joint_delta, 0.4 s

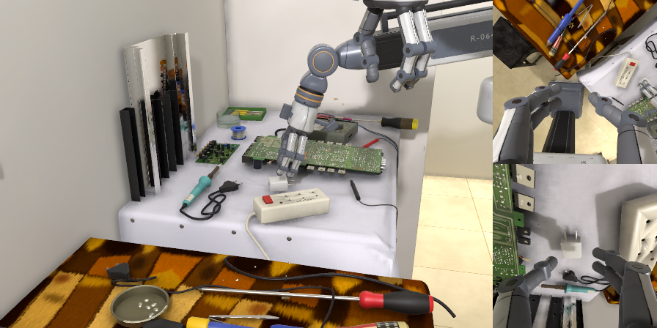R joints 35 81 56 4 -61 -101, 513 -472 63, 31 -14 -94, 41 91 0, 52, tips 0 -35 146, 12 34 147, -12 34 147. L joints -27 110 217 0 -110 117, 586 -99 340, 0 0 -100, 0 -100 0, 39, tips 0 29 146, 12 -27 147, -12 -27 147. Torso joints 619. Camera 1073 388 489, -44 -81 -38, -87 49 -3

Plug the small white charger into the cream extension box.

R504485508500514500499t500500500i500500500m500500500 L500500500500500500501t500500500i500499500m500499500
